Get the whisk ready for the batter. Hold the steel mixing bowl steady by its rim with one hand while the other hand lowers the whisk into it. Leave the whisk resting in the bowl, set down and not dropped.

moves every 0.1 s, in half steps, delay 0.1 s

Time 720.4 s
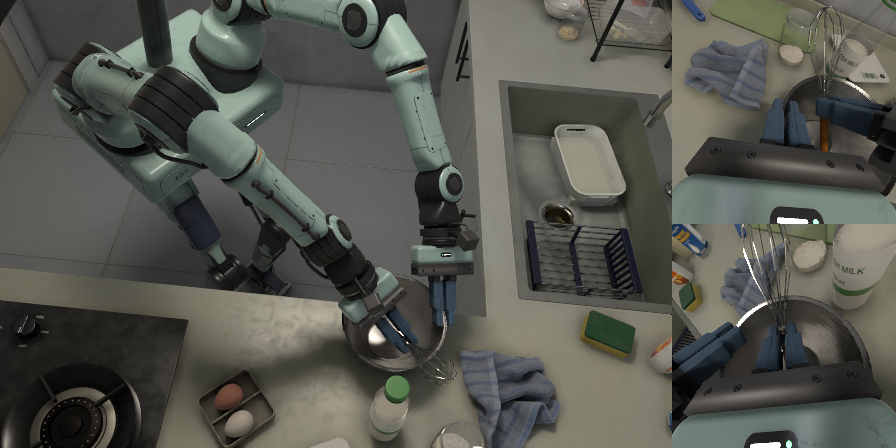C555 R538728349561566456427525436011e452635389 L553724357505555417401494490009e519648458

hold
hold
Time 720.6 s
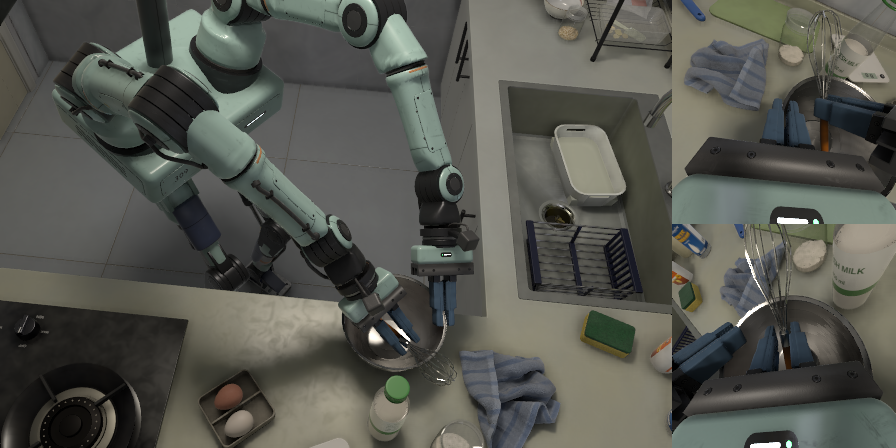C555 R538728349561566456427525436027e452635389 L553724357505555417401494490009e519648458

hold
hold
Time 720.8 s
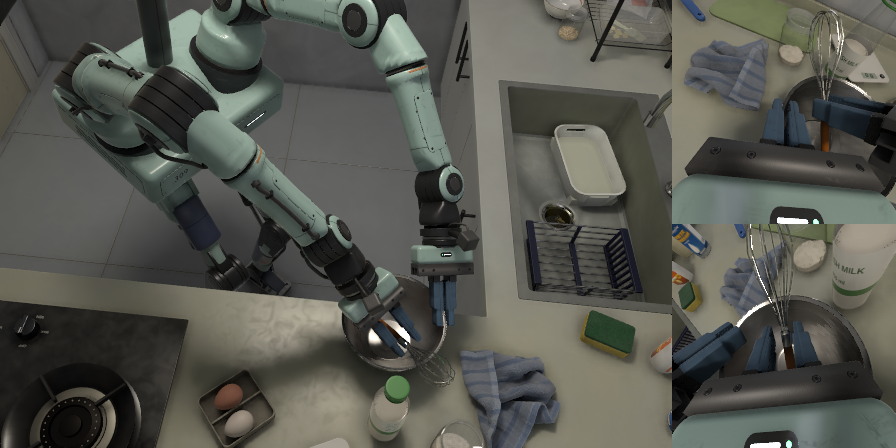C555 R538728349561566456427525436027e452635389 L553724357505555417401494490009e519648458

R494490503
R487476510
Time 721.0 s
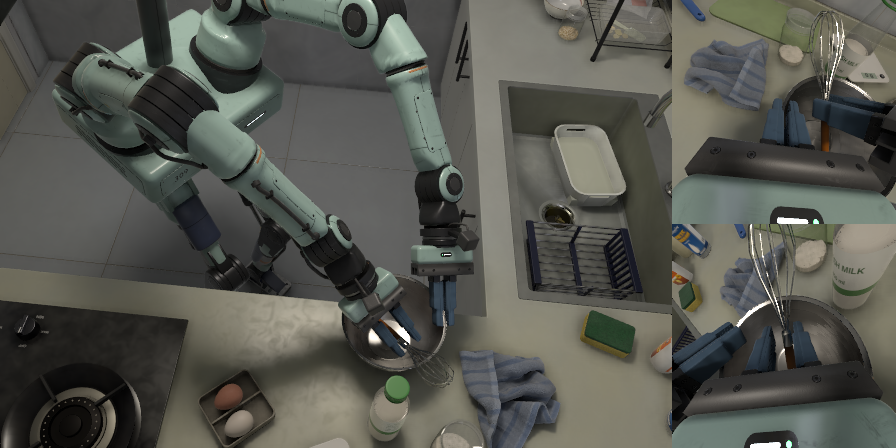C555 R538727349561566456427524436027e452635389 L553724357505555417401494490009e519648458

R474452519
R461432529
